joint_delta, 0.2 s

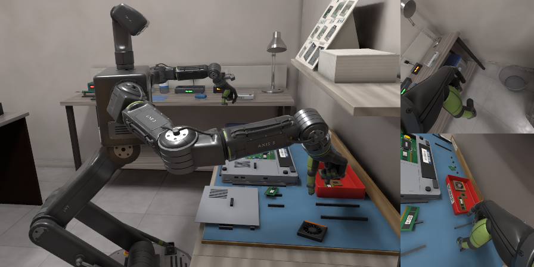R joints 65 64 -52 68 98 -69 -36, 554 -441 78, 0 5 -100, 83 55 3, 41, tips 15 8 124, 15 85 125, 6 43 74, -10 41 66, -22 39 60. L joints 75 79 -72 96 55 -74 61, 496 517 84, 0 0 -100, -76 -65 0, 27, tips 16 -17 107, 17 -76 108, 6 -43 74, -10 -40 66, -21 -39 59. Torso joints 322. Base. Camera 164 -1189 485, 9 95 -31, 99 -11 -3

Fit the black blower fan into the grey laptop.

R491527525439553430350499t500501500i500500500m500500500r500500500l500500499 L500500500500500500500500t500500500i500500500m500500500r500500500l500500499 B500500500
